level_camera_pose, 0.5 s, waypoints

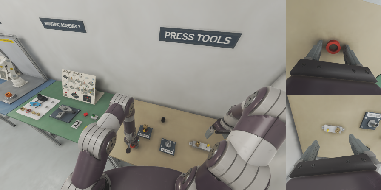R 435 627 294, 0 100 0, -100 0 1, 94. L -80 853 328, 0 100 1, -95 0 31, 66. Base. Camera 867, 0 70 72, 100 0 0
R609657324500600500400500501094 L480713332500600501405500531066 B500500500

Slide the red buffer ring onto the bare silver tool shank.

L480713332500600500405500530032
